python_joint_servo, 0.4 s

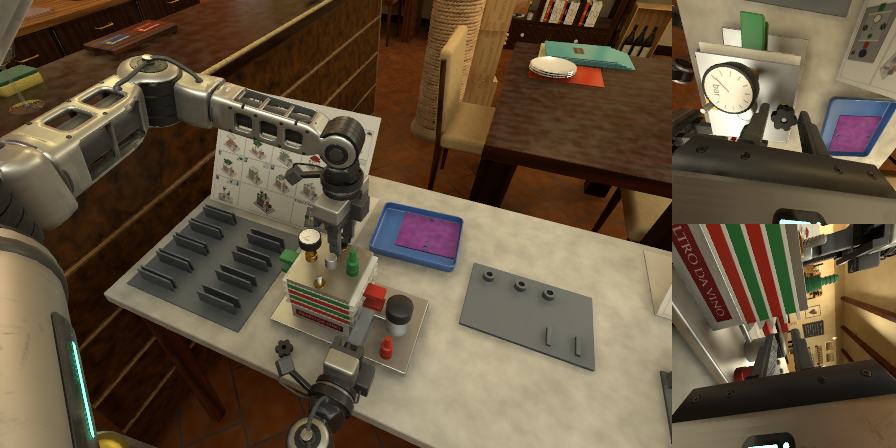R joints 4 11 -56 95 -84 -25 5, 426 80 96, 86 51 0, 1 0 100, 21. L joints 90 45 -102 94 89 -78 165, 473 216 153, 0 0 -100, 91 42 0, 40. Torso joints 472. Base. Camera 192 -179 662, 40 59 -70, 82 -57 -1
right.servo_j([0.073, 0.191, -0.974, 1.652, -1.472, -0.431, 0.083])
right.gripper.move(0.021)
left.servo_j([1.578, 0.782, -1.776, 1.648, 1.560, -1.369, 2.875])
left.gripper.move(0.040)
torso.move(0.472)
base.move(0.000, 0.000, 0.000)

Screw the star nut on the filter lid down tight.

left.servo_j([1.578, 0.782, -1.775, 1.649, 1.560, -1.369, 2.878])
left.gripper.move(0.000)
